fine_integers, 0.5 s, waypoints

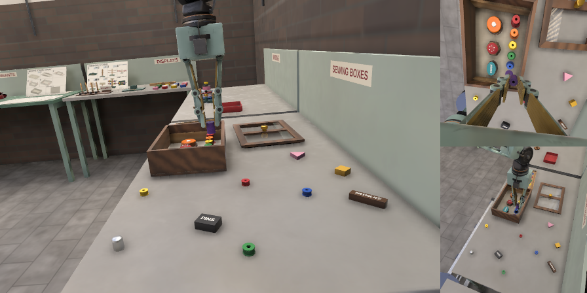R 733 -471 141, -8 -2 -100, -1 -100 2, 24. Base. Camera -100 -518 328, 95 3 -31, 0 -100 -9
73262,-47139,14092,31234,-146,-1229,2361,0,0,0

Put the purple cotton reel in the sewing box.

71879,-45384,8067,31369,-148,-1434,1474,0,11,0
